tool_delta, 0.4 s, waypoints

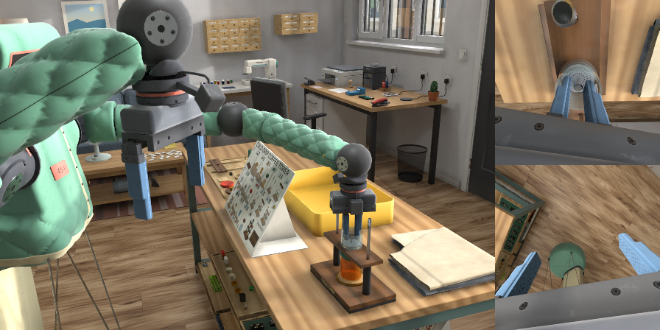R -110 223 564, 0 100 0, -45 0 -89, 110. L 252 581 1105, 0 100 -1, 100 0 3, 19. Base. Camera 742, -1 32 95, 100 5 0

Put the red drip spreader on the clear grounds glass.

R500500500 L533485400500500500500 B500500500
